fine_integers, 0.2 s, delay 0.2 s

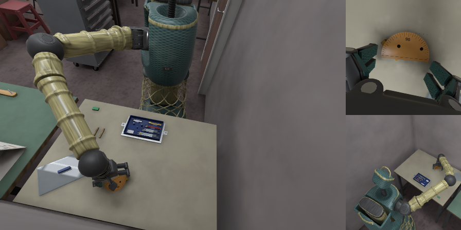R 863 -221 18, -9 8 -99, 36 -93 -10, 111. Base. Camera 1061 -32 776, -60 8 -80, 0 99 10
86307,-22064,1787,-29955,-5578,1089,11099,0,0,0

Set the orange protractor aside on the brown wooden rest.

86248,-22047,1344,-29955,-5579,1085,11099,-21,0,0
